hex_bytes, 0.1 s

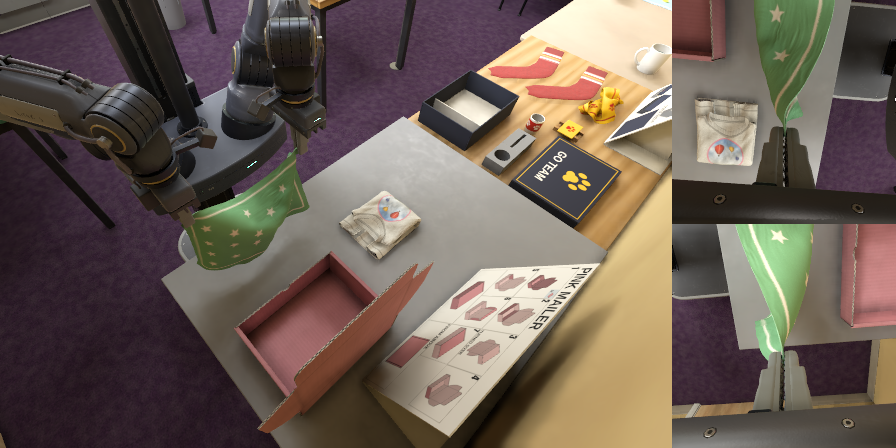R -261 532 360, 0 100 0, 69 0 -73, 2. L -65 531 543, 0 100 0, -68 0 73, 1. Base. Camera 832, 1 83 55, 100 -2 0

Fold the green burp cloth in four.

7C280480F800800800FFF7EB802808800800800FF2800800800
